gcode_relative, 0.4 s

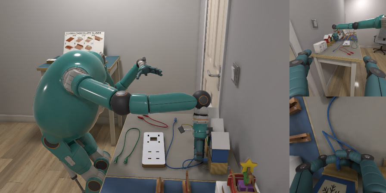R 601 -543 26, -4 -34 -94, 16 92 -34, 0, tips 0 -11 129, 12 3 130, -12 10 130. L 403 185 147, 25 -97 -7, -96 -24 -13, 126, tips 0 75 145, 12 -74 147, -12 -74 147. Base. Camera 430 -1385 623, -3 93 -37, 100 3 -2

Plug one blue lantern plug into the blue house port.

T1 G91 G1 X4.5 Y-0.1 Z0.0 A0.0 B0.0 C-0.3 S0.0
